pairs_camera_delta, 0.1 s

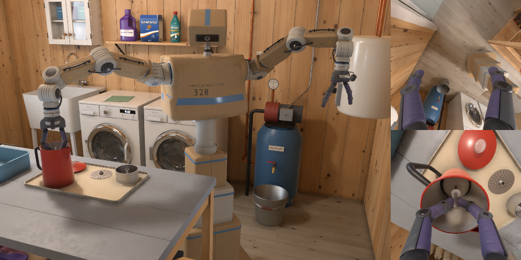R -559 84 1418, -1 96 30, 94 -9 34, 4, tips 0 -11 146, 0 10 146. L 633 -121 1578, 0 95 30, -94 10 -33, 126, tips 0 75 146, 0 -74 147. Camera 649, 1 -95 -30

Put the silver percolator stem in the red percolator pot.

R: position x=+0 y=+1 z=+1 grip=+4 thumb thumb_x=+0 thumb_y=-3 thumb_z=+0 index index_x=+0 index_y=+3 index_z=+0 | L: position x=-1 y=+0 z=+0 rotation rx=+0.0 ry=-0.1 rz=+0.1
